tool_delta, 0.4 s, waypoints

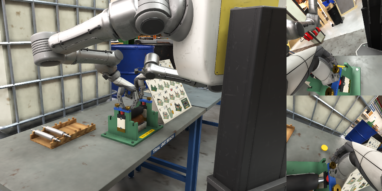R -15 359 1331, 0 100 0, -44 -1 90, 27, tips 15 29 134, 26 72 135, 7 72 136, -11 45 63. L -68 360 1129, 0 100 0, -99 0 -11, 25, tips 15 -30 133, 26 -71 135, 7 -71 135, -11 -46 60. Base. Camera 539, 1 26 97, 100 -2 0

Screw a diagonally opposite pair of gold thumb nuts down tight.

R499500498501500406499t500500499i500500500m500500500r501499507 L501499498500500408501t500500501m500500500r500503511 B500500500
